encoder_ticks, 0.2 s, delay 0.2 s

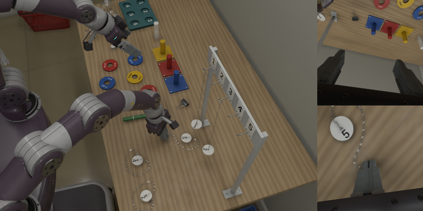R joints -35 67 10 57 -21 43 -90, 538 75 820, 19 -16 -97, -65 -76 0, 1. L joints 12 -3 10 115 0 24 -2, 472 277 1152, 55 12 -83, -19 98 1, 94. Torso joints 717. Camera 421 -480 1875, 10 55 -83, 98 -22 -3
1655,2814,2162,2698,1814,2540,1024,1,2184,2014,2164,3354,2049,2317,2030,94,717

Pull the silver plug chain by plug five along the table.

1681,2839,2148,2666,1844,2595,1125,0,2185,2014,2164,3355,2049,2316,2029,93,717
